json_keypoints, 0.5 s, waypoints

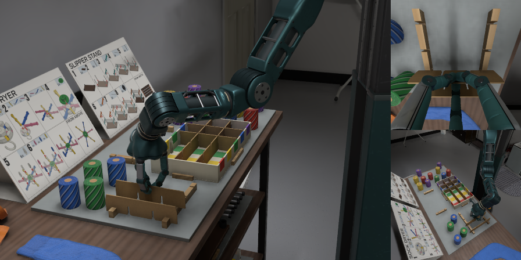R 509 224 72, 0 0 -100, -65 76 0, 0, tips 0 -6 151, 5 3 151, -9 5 152. Base. Camera 341 1418 729, 4 -92 -39, -100 -3 -2
{"arm": {"points": [508.9, 224.0, 191.6, 515.7, 216.6, 71.6, 502.6, 231.7, 71.6], "thumb": [0.0, -5.8, 150.7], "index": [5.3, 3.1, 151.1], "middle": [-8.6, 5.0, 151.7]}, "base": [0.0, 0.0, 0.000]}

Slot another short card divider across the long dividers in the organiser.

{"arm": {"points": [493.6, 184.1, 265.2, 514.1, 159.9, 144.9, 471.3, 209.4, 145.4], "thumb": [0.0, 24.2, 127.7], "index": [-30.6, -17.6, 112.3], "middle": [29.5, -17.5, 112.4]}, "base": [-0.1, 0.0, 0.000]}
